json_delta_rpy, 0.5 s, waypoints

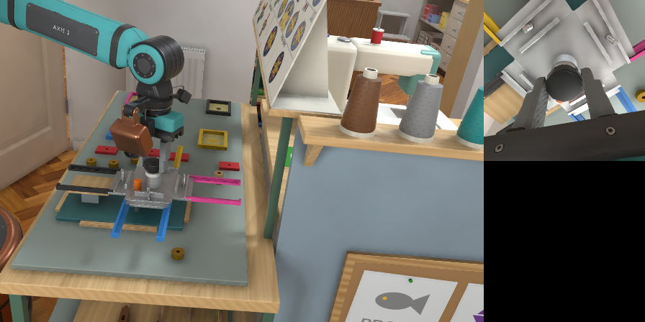R 687 -413 125, 0 0 -100, 83 -56 0, 39. Camera 641 -1324 620, 22 86 -46, 97 -19 11

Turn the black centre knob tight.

{"arm": {"position": {"x": 0.1, "y": -0.4, "z": 0.4}, "rotation": {"roll": 0.1, "pitch": 0.1, "yaw": -9.1}, "grip": 0.26}}
